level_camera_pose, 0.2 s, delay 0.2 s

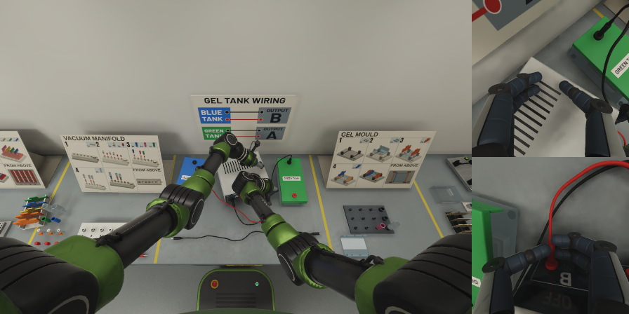R 142 954 385, 21 98 0, -92 20 -34, 1, tips 0 -8 126, 12 9 130, -12 11 131. L 98 863 539, 40 82 41, 69 2 -73, 28, tips 0 23 145, 12 -21 147, -12 -24 147. Base. Head 0 57. Camera 1829, 0 84 54, 100 0 0
R536738346521598500408520466001t500500500i500500500m500500500 L524716385540582541569502427028t500500500i500500500m500500500 B500500500 E500500

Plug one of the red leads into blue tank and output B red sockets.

R535738349521598500408520466000t500517488i500483489m500482488 L524719384541583539569500427036m500484505
